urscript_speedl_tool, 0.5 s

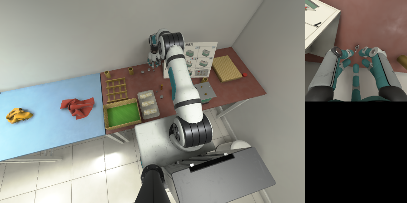R 14 851 773, 0 100 0, -86 0 51, 33, tips 0 -24 147, 23 -8 146, 14 20 146, -15 19 147, -23 -8 146. Base. Camera 936, 0 90 43, 100 0 0

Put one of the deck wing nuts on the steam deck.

speedl(in_tool([0.004, -0.008, 0.044, 0.01, -0.01, 1.23]), a=5)
rq_move(202)
set_thumb([0.000, 0.000, 0.000])
set_index([0.000, 0.000, 0.000])
set_middle([0.000, 0.000, 0.000])
set_ring([0.000, 0.000, 0.000])
set_little([0.000, 0.000, 0.000])
set_base([0.000, 0.000, 0.000])
